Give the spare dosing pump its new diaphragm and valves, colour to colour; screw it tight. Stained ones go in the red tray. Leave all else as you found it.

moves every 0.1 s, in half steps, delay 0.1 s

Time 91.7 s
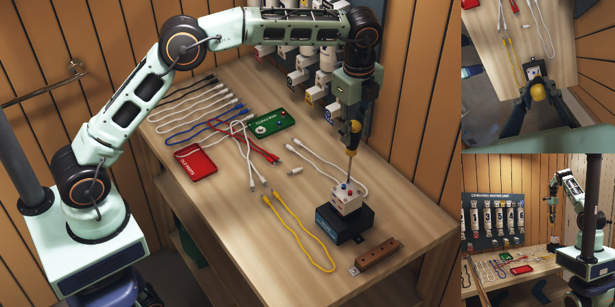C545 R550719483500600500571500570028e463643471

R499506498501390502500
R499506498500390500500
R499506498500388500500
R499506498501390502500
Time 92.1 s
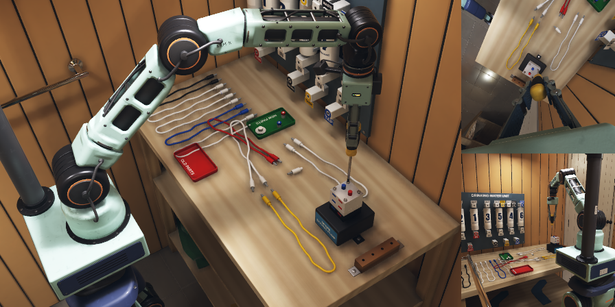C545 R550719483501600500497500600028e463642466

R502506499501390502500
R500506500500390500500
R499506498500390500500
R499506498500390500500
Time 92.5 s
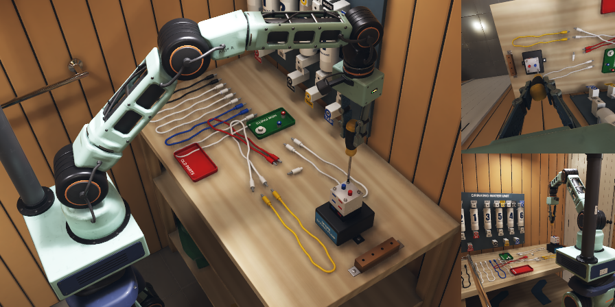C545 R550719483501600500424501565028e464641462

R501506497501390502500
R502506499501390502500
R500506500500392500500
R500506500500390500500
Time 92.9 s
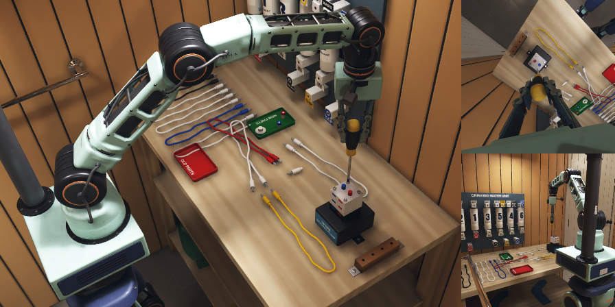C545 R550719483500600500401500489028e466641458

R499506498500388500500
R501506497501390502500
R499506498501390502500
R499506498501390502500
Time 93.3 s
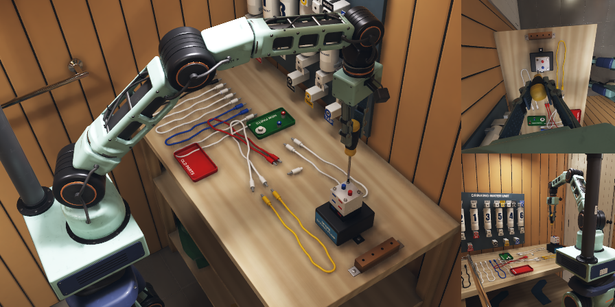C545 R550719483500600500441500419028e467642454

R499506498500396500500
R499506498501436502500
R500506500501478502500
R500506500
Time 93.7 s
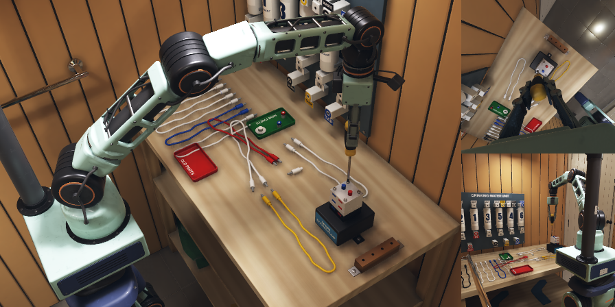C545 R550719483500600500487500401028e467642452

hold
R500504500
R500494500
R500486500501508502500
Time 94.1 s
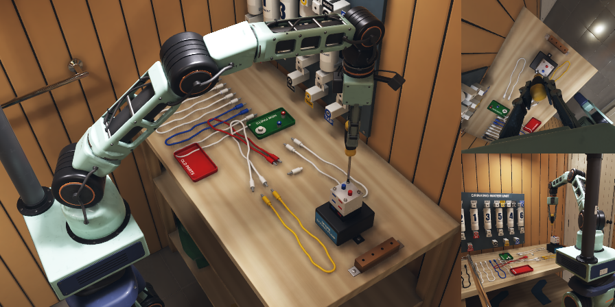C545 R550719483500600500487500401028e468642452

R498484501500546500500
R500492500500588500500
R500498500500606500500
R502500499498610501500
